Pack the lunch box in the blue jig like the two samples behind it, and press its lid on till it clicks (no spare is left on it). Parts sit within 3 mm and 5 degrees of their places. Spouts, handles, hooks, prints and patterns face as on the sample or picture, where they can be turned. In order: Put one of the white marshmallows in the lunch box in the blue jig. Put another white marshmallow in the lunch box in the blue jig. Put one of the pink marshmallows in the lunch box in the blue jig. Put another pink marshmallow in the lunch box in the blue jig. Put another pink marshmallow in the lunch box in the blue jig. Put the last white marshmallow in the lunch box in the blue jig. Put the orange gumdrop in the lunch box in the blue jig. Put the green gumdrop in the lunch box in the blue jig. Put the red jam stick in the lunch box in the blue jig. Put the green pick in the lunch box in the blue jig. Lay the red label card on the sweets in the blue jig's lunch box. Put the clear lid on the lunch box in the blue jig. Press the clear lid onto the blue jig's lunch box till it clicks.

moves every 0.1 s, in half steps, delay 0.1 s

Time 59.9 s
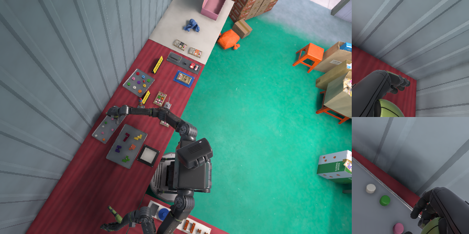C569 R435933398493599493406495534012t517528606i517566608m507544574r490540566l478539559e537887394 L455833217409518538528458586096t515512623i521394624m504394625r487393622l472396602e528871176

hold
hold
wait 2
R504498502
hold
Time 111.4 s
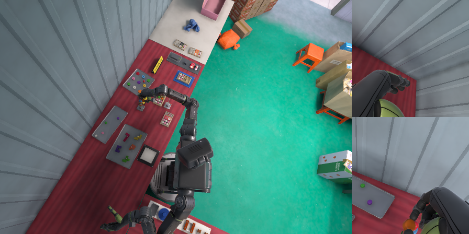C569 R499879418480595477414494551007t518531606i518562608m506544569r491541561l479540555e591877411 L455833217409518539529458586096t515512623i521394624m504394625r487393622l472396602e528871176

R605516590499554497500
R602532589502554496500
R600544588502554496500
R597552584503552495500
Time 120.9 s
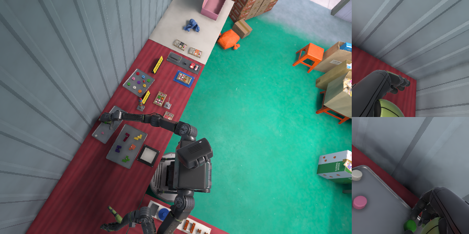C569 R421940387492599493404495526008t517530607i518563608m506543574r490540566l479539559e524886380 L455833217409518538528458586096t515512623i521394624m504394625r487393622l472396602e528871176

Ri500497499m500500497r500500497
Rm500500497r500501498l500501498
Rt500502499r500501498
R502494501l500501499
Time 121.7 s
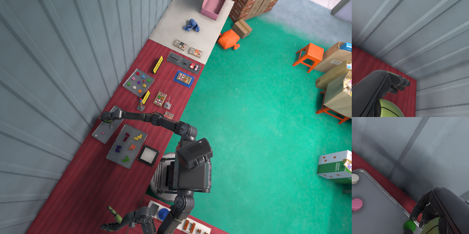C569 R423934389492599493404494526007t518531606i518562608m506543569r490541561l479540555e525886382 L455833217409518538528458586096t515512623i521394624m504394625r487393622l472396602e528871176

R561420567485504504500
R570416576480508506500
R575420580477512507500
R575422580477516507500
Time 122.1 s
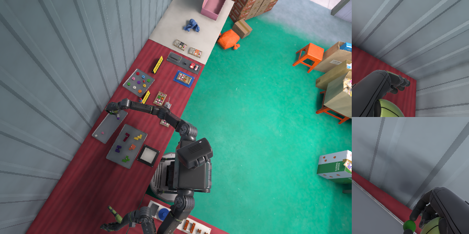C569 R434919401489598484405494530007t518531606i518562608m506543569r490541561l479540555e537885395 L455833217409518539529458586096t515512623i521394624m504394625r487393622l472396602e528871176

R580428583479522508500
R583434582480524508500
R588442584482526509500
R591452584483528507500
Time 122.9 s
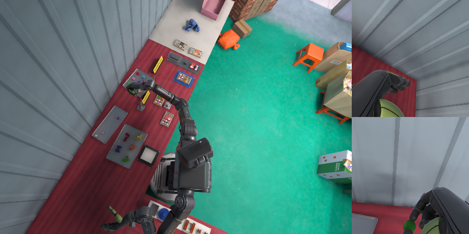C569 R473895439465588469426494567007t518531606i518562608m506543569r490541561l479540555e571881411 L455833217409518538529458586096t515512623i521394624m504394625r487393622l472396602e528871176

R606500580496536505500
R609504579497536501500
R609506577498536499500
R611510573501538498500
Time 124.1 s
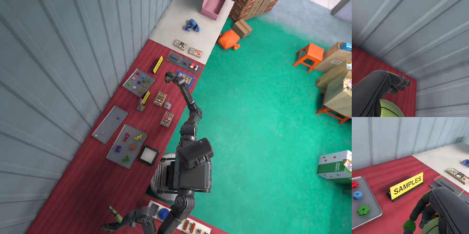C569 R544910483462593502495495600007t518531606i518562608m506543569r490541561l479540555e601891396 L455833217409518538528458586096t515512623i521394624m504394625r487393622l472396602e528871176

R610550548499526479500t499501499
R611548551500522478500
R609548550499516475500
R607548549499512475500
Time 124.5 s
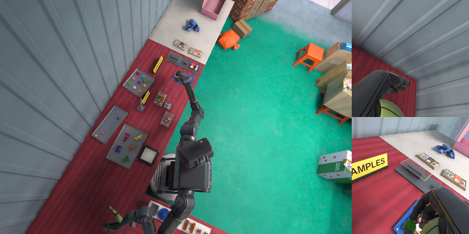C569 R566919493475597507510495599007t518531606i518562608m506543569r490541561l479540555e604889396 L455833217409518538529458586096t515512623i521394624m504394625r487393622l472396602e528871176

R596544546499506479500
R583540540499502484500
R559530530
R537520520
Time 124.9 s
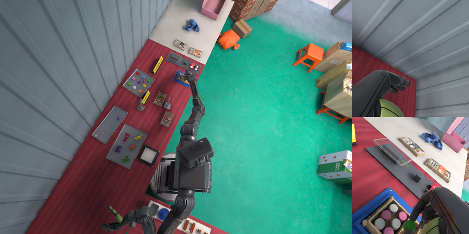C569 R589930504491599506515496599007t517531606i518562608m506543569r490541561l479540555e605883401 L456833217409518538529458586096t515512623i521394624m504394625r487393622l472396602e528871176

R515510510501500498500
R504502500
hold
hold
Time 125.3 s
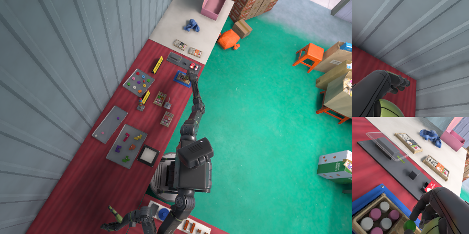C569 R593932506492599506515495599007t517531606i518562608m506543569r490541561l479540555e604881404 L456833217409518538528458586096t515512623i521394624m504394625r487393622l472396602e528871176

R496502500
R493508501
R494508499
R496506498
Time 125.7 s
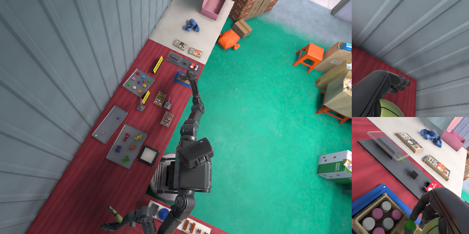C569 R592934506492600506515495599007t517531606i518562608m506543569r490541561l479540555e603881404 L456833217409518538528458586096t515512623i521394624m504394625r487393622l472396602e528871176

Rt499500500i500499500
Rt500499500i500501500
Rt500497501i500503500
hold
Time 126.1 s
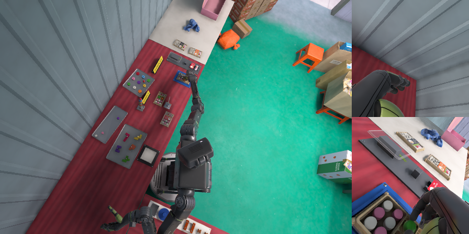C569 R592935506492599506515495599007t517531606i518562608m506543569r490541561l479540555e603881404 L456833217409518538528458586096t515512623i521394624m504394625r487393622l472396602e528871176

Rt500499500m500500501r500500501l500500501
Rt500499500i499503500m500500503r500500502l500499502
R501490498t500499499m500500504r500499503l500499503
R501484498m500500504r500500502
Rt500499500r500500502l500500502
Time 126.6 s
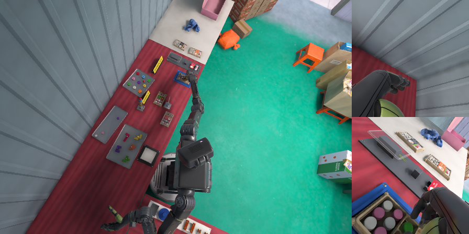C569 R592934506492599506515495599012t517528607i517566608m506543571r490540563l479540557e603881404 L456833217409518538528458586096t515512623i521394624m504394625r487393622l472396602e528871176

Rm500500502r500500502
hold
hold
R494484490
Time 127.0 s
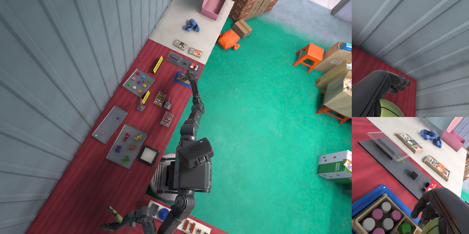C569 R592933506492599506515495599013t517527607i517567608m506543574r491540566l478540559e603881404 L456833217409518538528458586096t515512623i521394624m504394625r487393622l472396602e528871176

R487474476
R475472450499496502500e535520464
R464478427500492504500
R457480413499480506500
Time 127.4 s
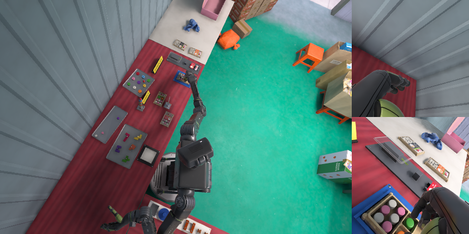C569 R588929499491599506513495599013t517527607i517567608m506543574r491540566l478540559e607884399 L455833217409518538528458586096t515512623i521394624m504394625r487393622l472396602e528871176

R455482409497470510500
R458486417497466512500
R459490423496466513500
R461490428496464513500
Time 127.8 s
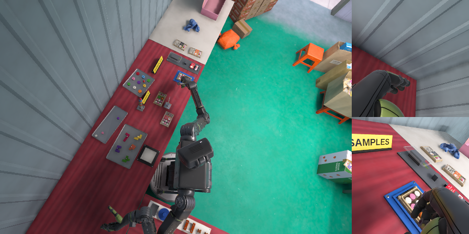C569 R578926481484599502492497600013t517527607i517567608m506543574r490540566l478540559e616890387 L456833217409518538528458586096t515512623i521394624m504394625r487393622l472396602e528871176

R464490432496464513500
R465490430494466513500
R461490428494466513500
R459490425492466512500
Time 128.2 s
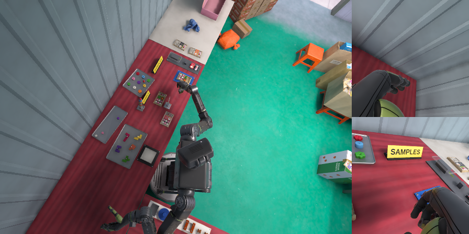C569 R571924467476597495471498596013t517527607i517567608m506543574r491540566l478540559e621891379 L456833217409518538528458586096t515512623i521394624m504394625r487393622l472396602e528871176

R458490422493468510500
R464492432494474508500
R471492444495482506500
R483496470
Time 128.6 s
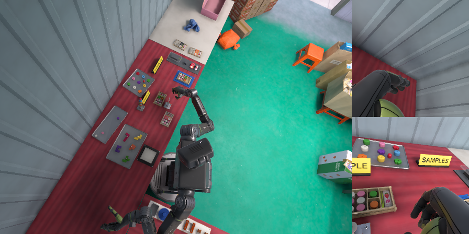C569 R562922449471594483449499586013t517527607i517567608m506543574r491540566l478540559e624891373 L456833217409518538528458586096t515512623i521394624m504394625r487393622l472396602e528871176

R494498490
hold
hold
hold
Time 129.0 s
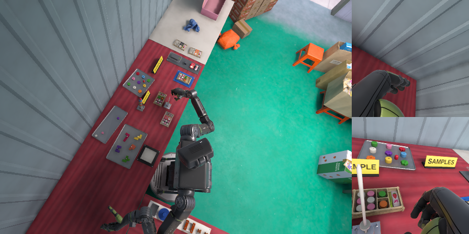C569 R561922447471594482447500585013t517527607i517567608m506543574r491540566l478540559e624892371 L456833217409518538528458586096t515512623i521394624m504394625r487393622l472396602e528871176

hold
hold
hold
R499498502
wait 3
B500499499
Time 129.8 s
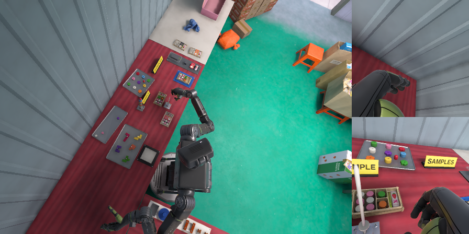C569 R561922447471594482447500585013t517527607i517567608m506543574r491540566l478540559e624892372 L456833217409518538528458586096t515512623i521394624m504394625r487393622l472396602e528871176

B500494497
R500500500 B499488494
B499481490
B498474487
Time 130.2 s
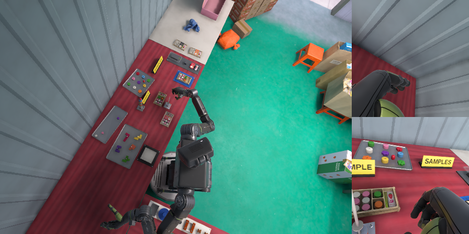C569 R563921450471594483448499585013t517527607i517567608m506543574r491540566l478540559e625892374 L455833221410517540530458586096t515512623i521394624m504394625r487393622l472396602e527871179

B498468483
B497463481
B497458478
B496452475
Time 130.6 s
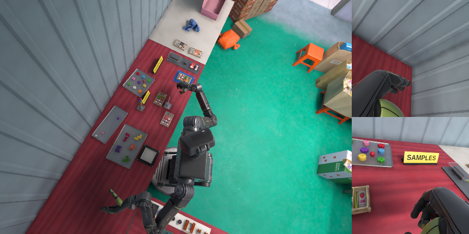C569 R574922466470594484453500588013t517527607i517567608m506543574r491540566l478540559e631892384 L454833243412518544534458584096t515512623i521394624m504394625r487393622l472396602e524871195

B496448472
B496445471
B495441469
B495439468
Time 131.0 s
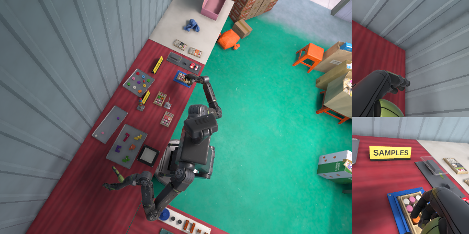C569 R592922488469594487460500592013t517527607i517567608m506543574r491540566l478540559e642892402 L454833276416518552541458581096t515512623i521394624m504394625r487393622l472396602e520871222

B495437467
B494435466
B494435466
B494435466
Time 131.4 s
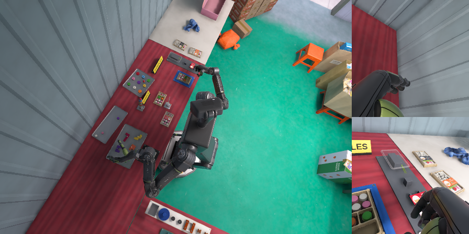C569 R614922511468594489469500595013t517527607i517567608m506543574r491540566l478540559e658892422 L457833311421518559548458577096t515512623i521394624m504394625r487393622l472396602e518871255

B495435466
B495437467
B495439468
B495441469
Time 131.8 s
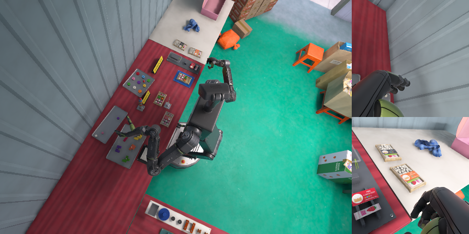C569 R645922537466594493480500598013t517527607i517567608m506543574r491540566l478540559e676892441 L467833357428518567556458571096t515512623i521394624m504394625r487393622l472396602e520871290

B495444470
B495448473
B496453475
B497458478
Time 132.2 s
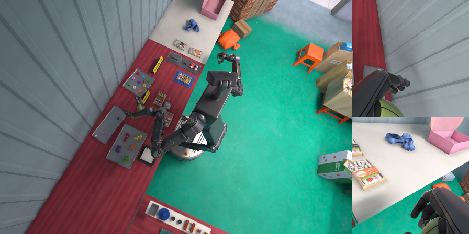C569 R670922554466594496488500599013t517527607i517567608m506543574r491540566l478540559e694892456 L477833390434518573562458566096t515512623i521394624m504394625r487393622l472396602e524871319

B498463480
B498468483
B498474486
B498481490
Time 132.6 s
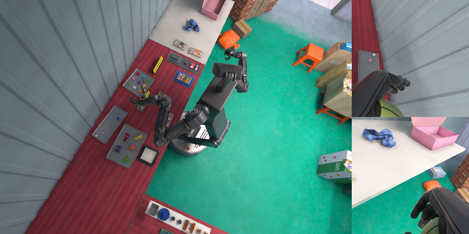C569 R688922563466594498494500600013t517527607i517567608m506543574r491540566l478540559e706892465 L485833411439518577566458562096t515512623i521394624m504394625r487393622l472396602e529871339

B499487493
B500493497
hold
hold
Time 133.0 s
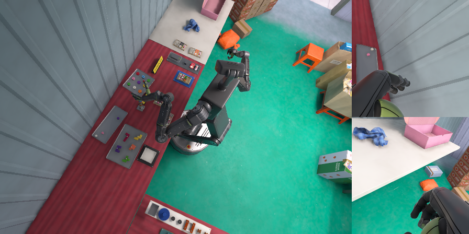C569 R693922566466594499496500600013t517527607i517567608m506543574r491540566l478540559e711892468 L488833417440517578567458561096t515512623i521394624m504394625r487393622l472396602e531871346

hold
hold
hold
R479500491500494498500t500501499i500499499
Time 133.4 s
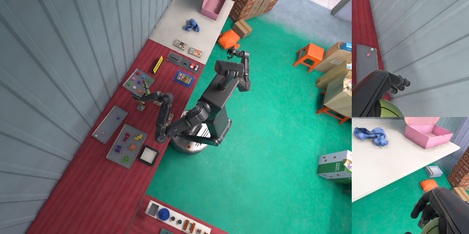C569 R693922566466594499496500600013t517527607i517567608m506543574r491540566l478540559e711892469 L488833417440518578567458561096t515512623i521394624m504394625r487393622l472396602e531871346

R455500481500486498500t500503499i500497499m500500498r500500499l501500499
R430500469502476496500t500501500i500499500m499500500r499500500l500499500
R413500462504466494500t500502500i500498499m500500499r500500499
R403500456503458492500i500498499m500500498r500501498l500500498
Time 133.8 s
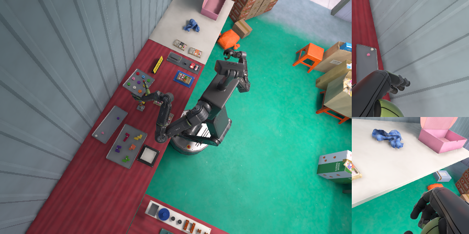C569 R682922561469595495482499598011t517529606i517566608m506543573r490540565l479539559e710892467 L488833417440518578567458561096t515512623i521394624m504394625r487393622l472396602e531871346

R399502457505450490500t500500501i500499500m500500501r500500501l500500501
R399502457505446492500i500500501
R399502457507444491500t500499500
R399502455507444491500
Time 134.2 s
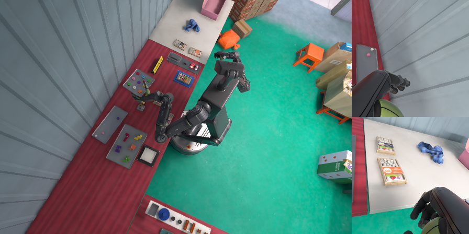C569 R663923552477597489452498588010t517529607i518565608m506543574r490540566l478539559e711892468 L488833417440518578567458561096t515512623i521394624m504394625r487393622l472396602e531871346

R399504457510444493500
R399506457508448495500
R399508457508452497500
R403510456508460497500
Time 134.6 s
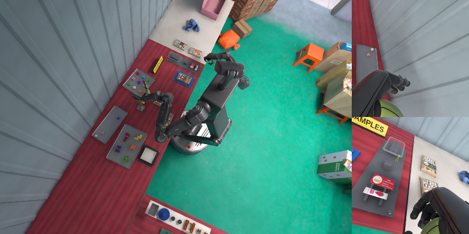C569 R639925541489599488418497557010t517529606i518565608m506543574r490540566l478539560e710892476 L488833417440518578567458561096t515512623i521394624m504394625r487393622l472396602e531871346

R413514462506470498500e470522532
R434516470504482500500
R457514481
R479508489
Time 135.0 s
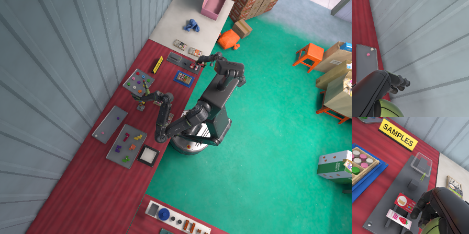C569 R623928534492599490408497540010t517529606i518565608m506543574r490540566l478539560e705896483 L488833417440518578567458561096t515512623i521394624m504394625r487393622l472396602e531871346

hold
hold
hold
hold
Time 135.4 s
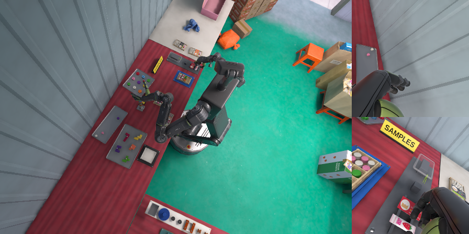C569 R621929533492599490408496540010t517529606i518565608m506543574r490540566l478539560e703897483 L488833417440518578567458561096t515512623i521394624m504394625r487393622l472396602e531871346

R500498500
R496502498
R487510493500498500500
R481516491
R479520489
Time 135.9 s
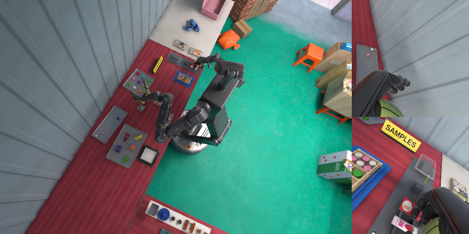C569 R619931532492599490408496539010t517529606i518565608m506543574r490540566l478539560e703898483 L488833417440518578567458561096t515512623i521394624m504394625r487393622l472396602e531871346

R483522491
R489522493
R496520496
R500516500
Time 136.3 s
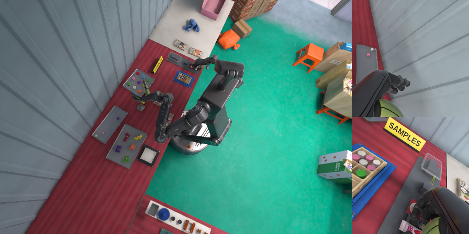C569 R616935531492599490408497539010t517529606i518565608m506543574r490540566l478539560e700900482 L488833417440518578567458561096t515512623i521394624m504394625r487393622l472396602e531871346

R502510500
hold
R500504500
Rt500504501i500495500
hold
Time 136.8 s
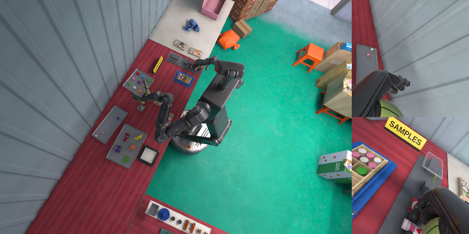C569 R616937531492599490408496539010t517529605i518565608m506543574r490540566l478539560e700900481 L488833417440518578567458561096t515512623i521394624m504394625r487393622l472396602e531871346

Ri500495500
Rt500502501i500495500
Rt500497501i500499500
Rt500499500i500498499m500500499r500500499l501500499
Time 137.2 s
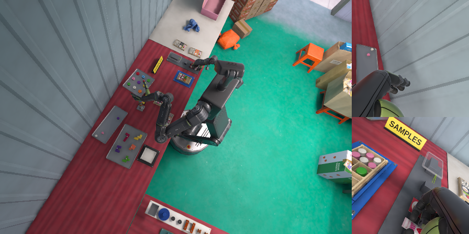C569 R616937531492599490408496539005t517532606i518561608m506543574r490540566l478539560e700900482 L488833417440518578567458561096t515512623i521394624m504394625r487393622l472396602e531871346

Rt501501499i501497498m500500497r500500497l501500497
hold
Rm500500497r500500497l501500497
R502494500t500501500m500500497r500500497l500500497
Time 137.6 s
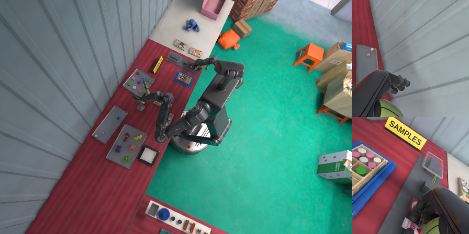C569 R616937531492599490408496539004t518532605i519560607m506543572r490540564l479539558e700900482 L488833417440518578567458561096t515512623i521394624m504394625r487393622l472396602e531871346

R502484498
R498470494m500500497r500501498l500501498
R495462488
R486468475496500502500
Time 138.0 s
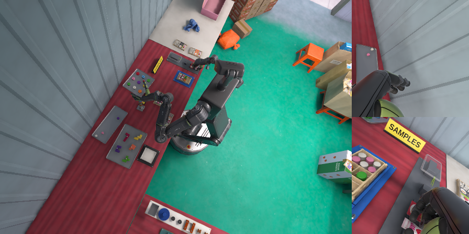C569 R616933530492599490408497539004t518533606i519559607m506543568r490540561l479540554e700900482 L488833417440518578567458561096t515512623i521394624m504394625r487393622l472396602e531871346

R479480459492498503500t500501499m500501499r500501498l500501499
R472492446484498507500
R466498438477500510500
R466502436473500512500e478518473
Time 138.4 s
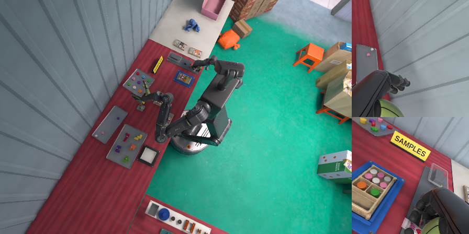C569 R611929522489598484408496539004t518533606i519559607m506544567r490541559l478541554e699901481 L488833417440518578567458561096t515512623i521394624m504394625r487393622l472396602e531871346

R468502438471500512500e480518471
R468502438471500512500e482514471
R468500438473498512500e482512471
R470502444477498512500
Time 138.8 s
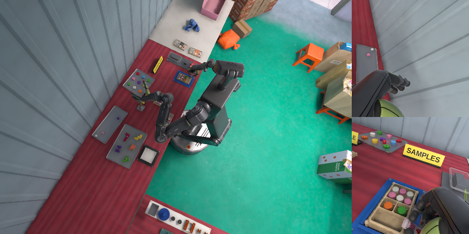C569 R603930507481591464408497540004t518533606i519559607m506544567r490541559l478541553e695904475 L488833417440518578567458561096t515512623i521394624m504394625r487393622l472396602e531871346

R475504452483500509500
R482504465488500505500
R486502475494500502500
R493500488
